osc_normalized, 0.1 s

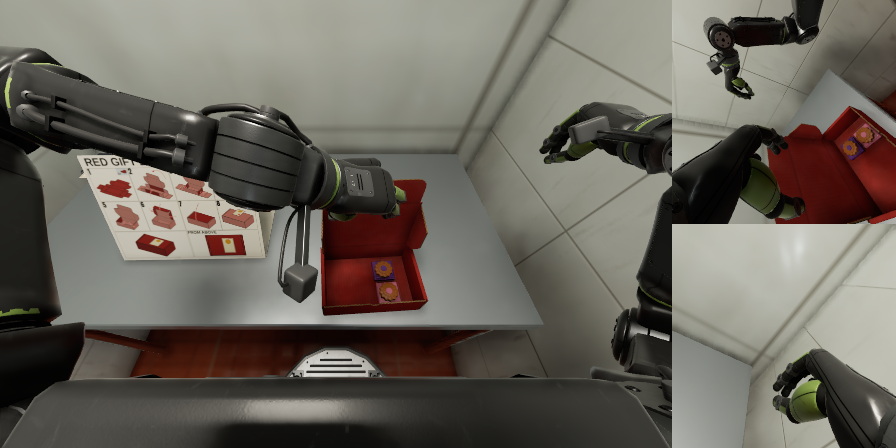R 447 -403 1149, 41 -11 -91, 88 -24 42, 3, tips 15 38 125, 24 56 126, 6 55 126, -10 40 66, -21 39 59. L 335 -44 1113, 46 0 -89, -12 99 -7, 71, tips 15 -4 125, 24 -89 126, 6 -90 125, -10 -40 66, -22 -39 59. Base. Head 0 54. Camera 96 -2 1406, 59 0 -81, 0 -100 0

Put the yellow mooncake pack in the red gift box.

[0.000, 0.000, 0.000, 0.000, 0.000, 0.000, 0.95, 0.000, 0.000, 0.000, 0.000, 0.000, 0.000, 0.000, 0.000, 0.000, 0.000, 0.000, 0.000, 0.000, 0.000, 0.000, 0.025, 0.069, 0.132, -0.002, -0.017, 0.012, -0.49, 0.000, 0.000, 0.000, 0.000, 0.000, 0.000, 0.000, 0.000, 0.000, 0.000, 0.000, 0.000, 0.000, 0.000, 0.000, 0.000, 0.000, 0.000, 0.000, 0.000]
